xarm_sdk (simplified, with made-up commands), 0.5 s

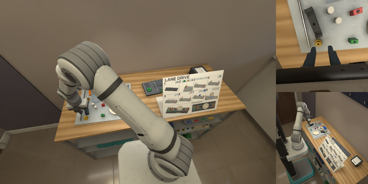R 413 437 89, 1 -1 -100, -2 -100 1, 31. Base. Head -9 52. Camera -2 139 763, 61 -9 -78, -15 -99 0
arm.set_servo_cartesian([412.7, 437.4, 88.9, 179.6, -0.5, -1.2])
arm.set_gripper_position(238)
base.move(0.0, 0.0, 0.0)
head.move(-8.7, 51.6)

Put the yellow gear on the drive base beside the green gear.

arm.set_servo_cartesian([408.4, 451.7, 73.7, 180.4, -0.1, -1.0])
base.move(0.2, 0.0, 0.0)
head.move(-8.8, 51.5)
